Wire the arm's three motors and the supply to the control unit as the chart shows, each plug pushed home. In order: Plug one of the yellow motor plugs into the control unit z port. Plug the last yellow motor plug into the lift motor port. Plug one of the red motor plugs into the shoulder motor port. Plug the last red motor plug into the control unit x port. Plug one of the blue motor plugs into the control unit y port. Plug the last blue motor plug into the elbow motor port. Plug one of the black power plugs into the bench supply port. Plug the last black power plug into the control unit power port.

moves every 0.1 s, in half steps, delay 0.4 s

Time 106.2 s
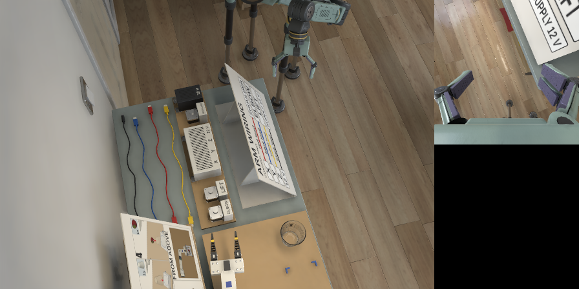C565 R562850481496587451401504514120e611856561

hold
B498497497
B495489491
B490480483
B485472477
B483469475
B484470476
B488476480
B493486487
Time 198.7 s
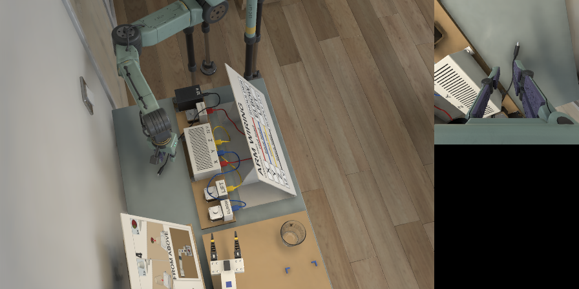C565 R450853403500600500404500529027e418806487

R479548495500514500500
R488540498500508500500
R496532499
R500524498
R500512500
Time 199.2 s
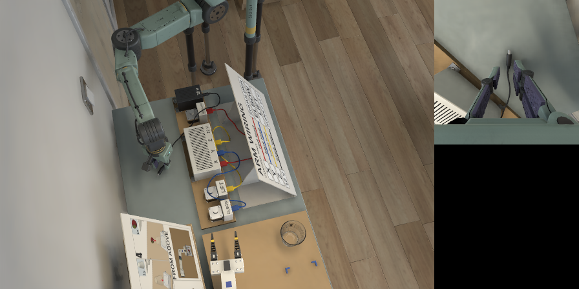C565 R444866401500600500410500543027e417812487

R500504500
hold
R500500500500500500473
hold
hold
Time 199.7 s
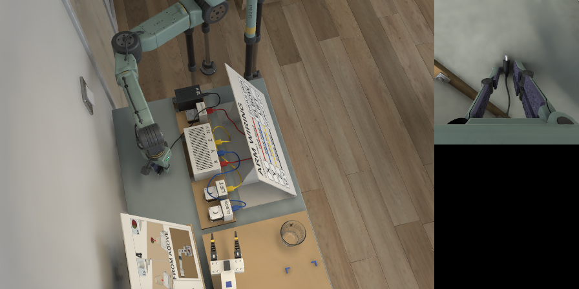C565 R443871401500600500410500544027e416815487

hold
hold
hold
hold
hold
hold
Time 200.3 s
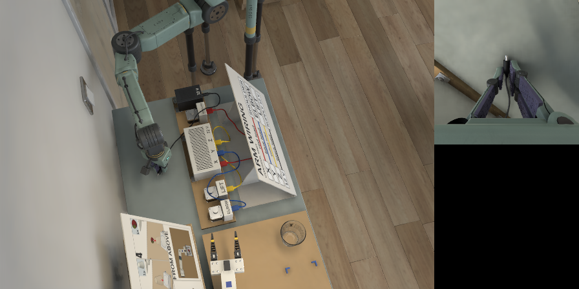C565 R443871401500600500410500544011e416815487

hold
R507474505500504500500
R518448509502512498500e503470504
R534426521502522498500e504460501
R549418528504532497500e507454503
R558418535504538497500e507454505
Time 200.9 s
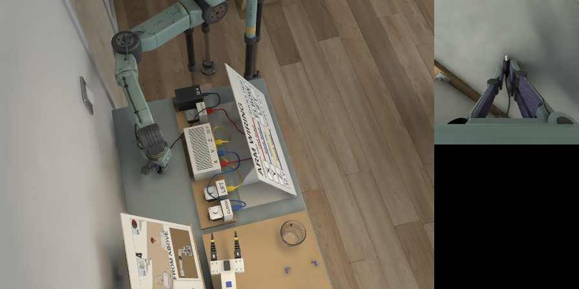C565 R443870401500600500411500545011e416814487

R563426540505540495500e507458505
R574444544505542495500e505464507
R583466549505542495500e503474508
R592484556503540495500e503478506
R590498556503538495500e501486506
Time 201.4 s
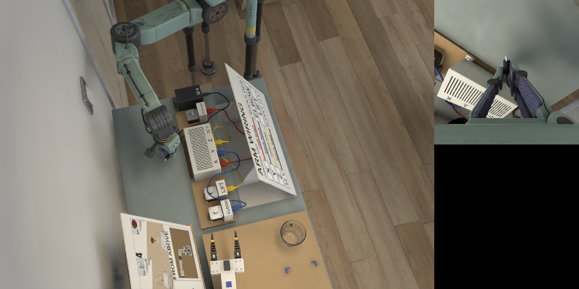C565 R456849409502600502427501569011e417803489

R590506556503540493500e502490502
R590510554503538493500e504492499
R579510548503532493500e506490497
R561510537503526495500e506492497
R538508522501518496500
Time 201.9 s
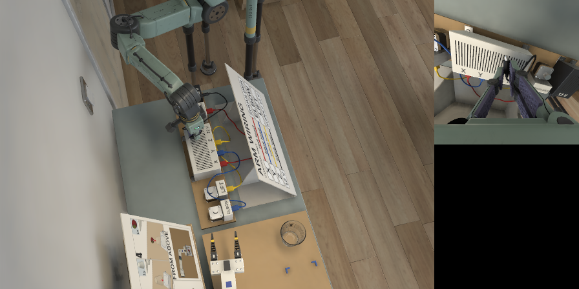C565 R479845423506600502457500590011e418797491

R520506513
R507502503
hold
hold
R500500500
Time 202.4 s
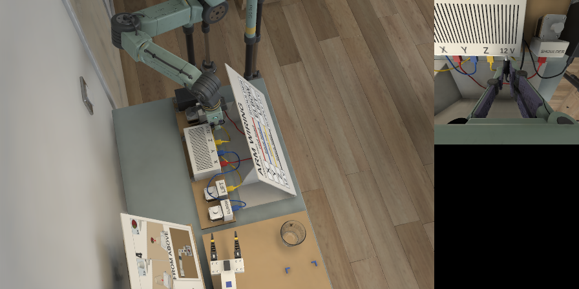C565 R493847432510599502476500597011e419795490

R500500500500502500500
hold
hold
R506514513500500502500
R512530526501502504500
R510542525499502504500e496504503
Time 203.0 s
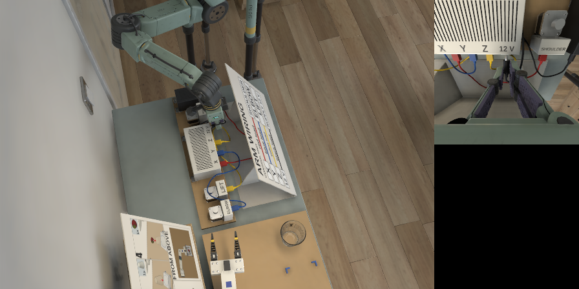C565 R493848432510599502477500597011e419796490

R500546514e494508503
R495544507500500502500
R498538502
R500532498
R503526493
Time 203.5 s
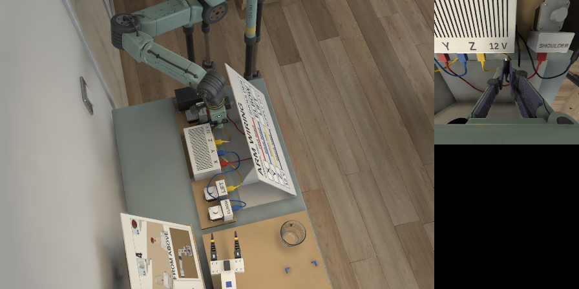C565 R495856436508600501478500598011e418797490

R504516485
R505506481
R503494483499500504500
R502486489497500509500
R501486494497500509500
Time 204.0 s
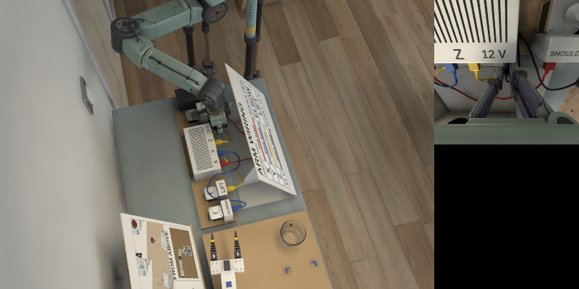C565 R495863435507600502478500598011e418801489

R502492498499500506500
R500496500
R500498500
hold
hold
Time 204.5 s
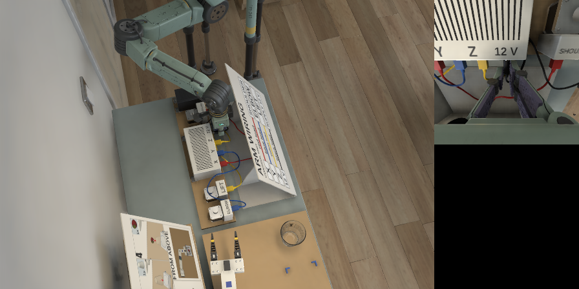C565 R495861433502600501478500598011e421798486

hold
R496502499498500502500
R493502497
R491502497498502502500e501490504
R491500497
R489500498
R488500498
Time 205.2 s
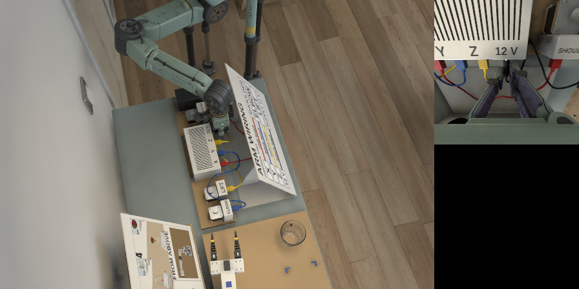C565 R495861433501600500478500598011e422798486

hold
hold
hold
hold
hold
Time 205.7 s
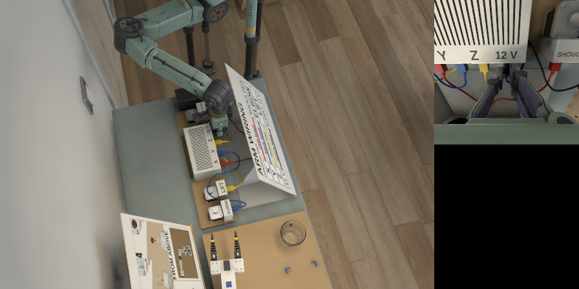C565 R494861432501600500478500598011e421797487

R496500499
R500498500
R509488503500500500500
R515474504501500496500
R514450502502500489500
R502434500502498488500e496486513
R464438490503490493500e487488522
R431452477500480500500e484496523
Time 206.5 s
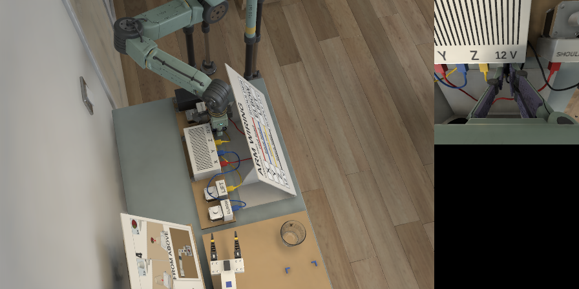C565 R495859433502600500479500598011e421797487

R408470469500474502500e478504526
R399488464499472504500e478512524
R391500463499472506500e479514522
R393506463497474507500e483514517
R397520464497472507500e482522515
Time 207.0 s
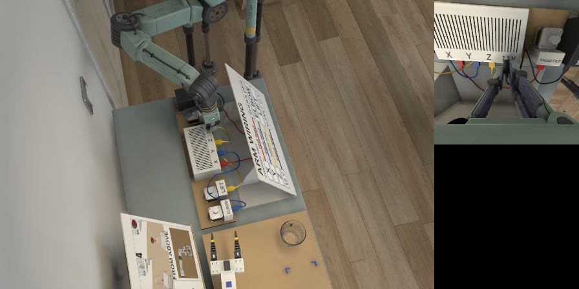C565 R484845428507600502467500594011e418795492

R401540468497470507500e482534511
R414564470497472507500e482540511
R429576475497474505500e485540507
R440576480497476505500e485542509
R455562483497482505500e489532508
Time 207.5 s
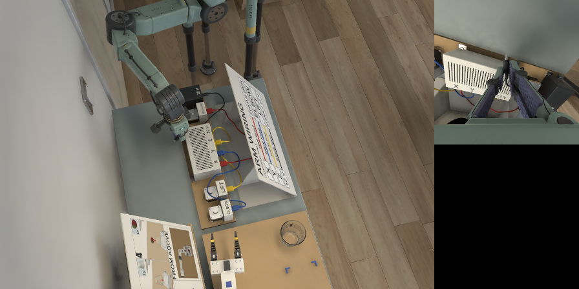C565 R456849419502600502443500582011e412801496

R474548490496490503500e493522505
R491536495
R498530500
R500524500
R500514500
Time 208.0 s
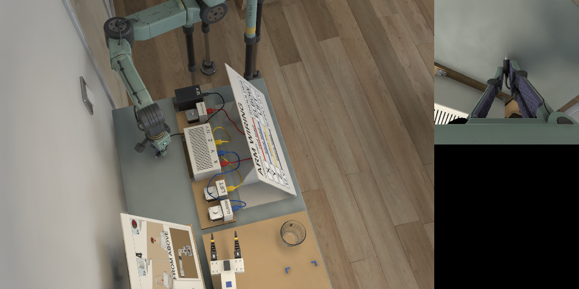C565 R442866414499600500430500571011e409810498

hold
hold
R500506500502500500515
R500506500502500500511
hold
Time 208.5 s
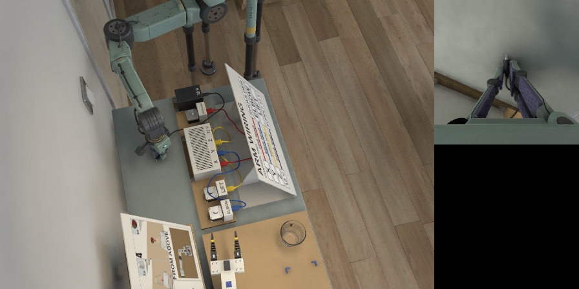C565 R442870414499600499430500571011e409813498

hold
hold
hold
R500498500
R500496500
R502482500500498500500
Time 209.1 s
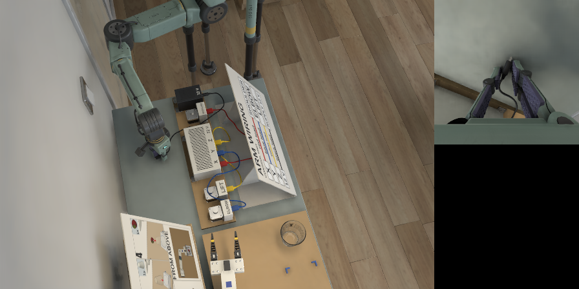C565 R442871414499600499430500571022e409813498

R504462501500496500500
R519442507500488498500
R543432513499472496500e506466501
R564428518497460496500
R571430523497456496500
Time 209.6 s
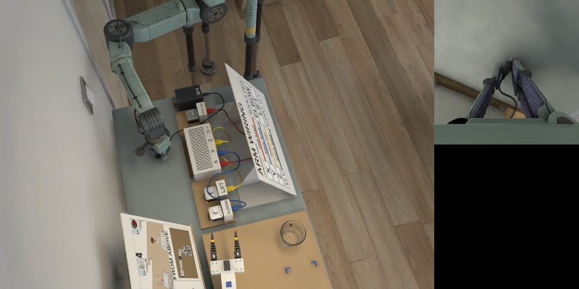C565 R442868414499600499429500570022e409811498

R579440525499452496485
R590460528501452494500e514486484
R600480530501452494500e516494477
R601492532501454494500e518502473
R603500532501454494500e521510466
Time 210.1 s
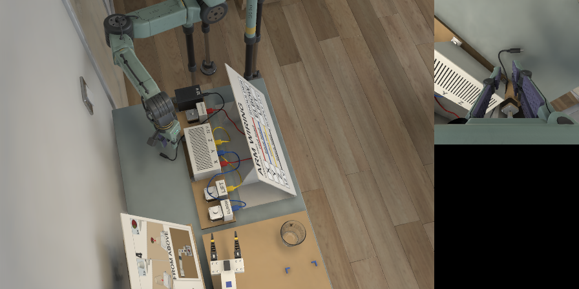C565 R456851418502600497411503546022e411804497

R601504532501454494500e524510464
R592510529501458494500e526510463
R573514524501466496500
R551514516501476496500
R530510509502486498500
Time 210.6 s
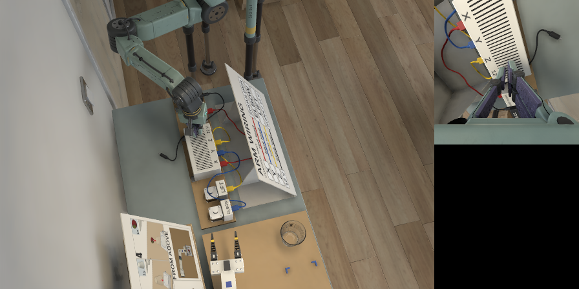C565 R482847427507600500400507505004e417804489

R511504504
R504500501500498500500
hold
hold
R498500500
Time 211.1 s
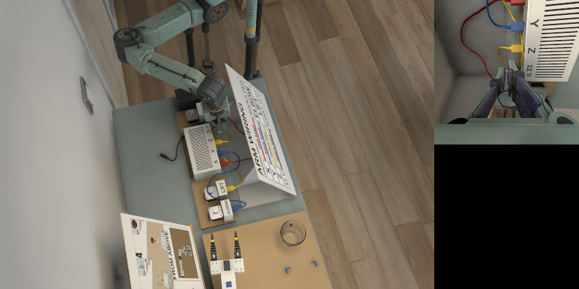C565 R496849431509600503402510481004e421807484

hold
hold
hold
R498522498500500498500
R495544497500502498500
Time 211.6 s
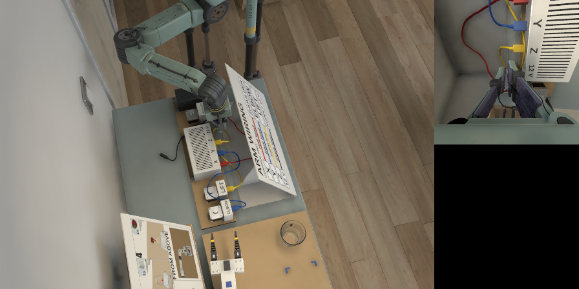C565 R496849432509600503402510481004e421807484

R495554497e489526506
R498550498e491520506
R498546500e496522501
R502546500e498524498
R508540499499500496500e496524501
R516532499501500492500
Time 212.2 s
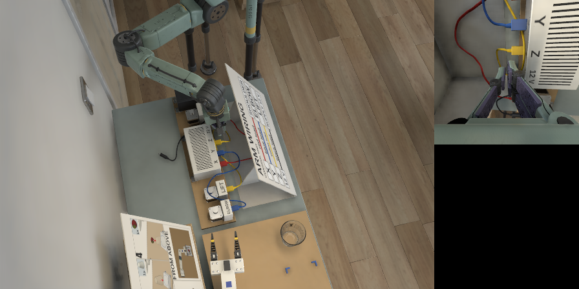C565 R496858431510599503402511482004e419812484

R524516500502500488500
R532504499503500483500
R536500498503500481500
R534500496505500483500
R534498496505500483500
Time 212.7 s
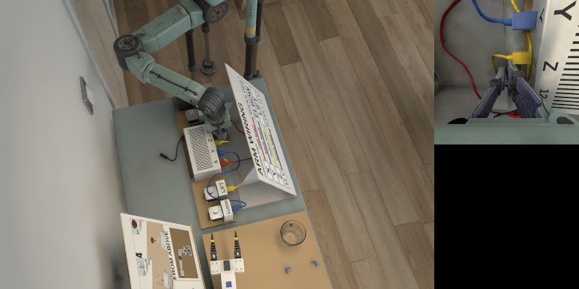C565 R498868431514599503403514482004e418819484

R532498497503500483500e507518493
R528500497502500486500e505514495
R524500498502498489500
R518500499501498494497
hold
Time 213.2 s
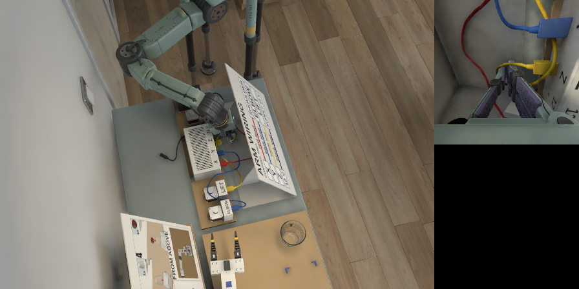C565 R506868430529595507406530483004e420825482

hold
R505500503500498500506
R502500502
hold
hold
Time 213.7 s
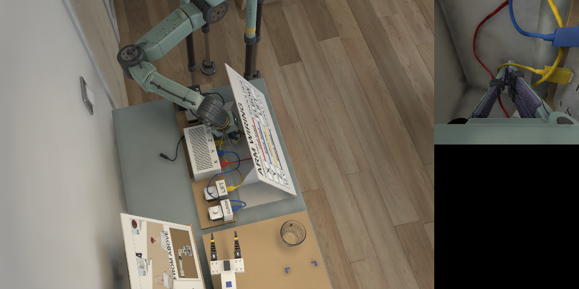C565 R510868430535593508408536483000e420827482

hold
R500500502500500500497
hold
R502500500500500500505
R502500500
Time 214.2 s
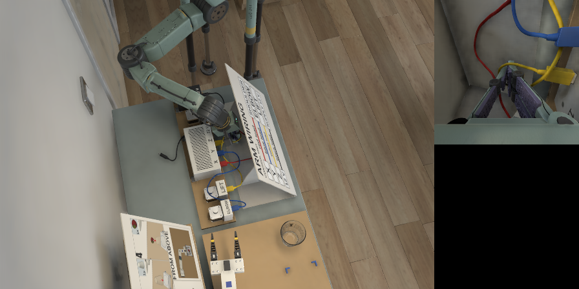C565 R510868430535593508408536483002e420827482

hold
hold
R483500505497498509497
R464496506495498517500
R458480505495500519500
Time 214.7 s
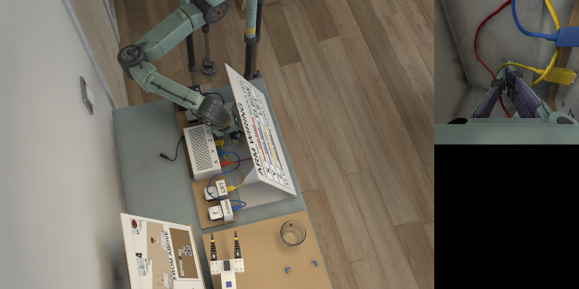C565 R510868430535593508408536483003e420827482

R464464502497502519506e495450507
R471444499499504516500e502440502
R479434497500508512527e510444496
R485440492502522510500e508452499
R486452488506540509500e508452501
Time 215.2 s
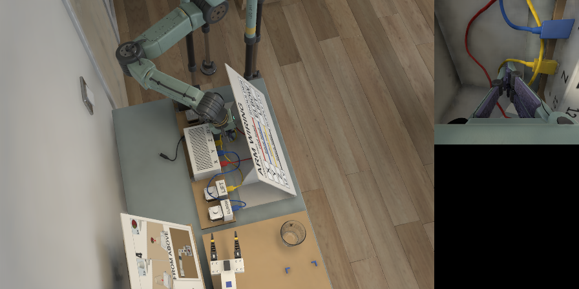C565 R503865431525597505405526482000e419820483

R488464486508556511500e512454498
R491472485508562509500e514458498
R493482485507566507500e510464500
R494490487509568505500e508472501
R496498488509566503500e506478501
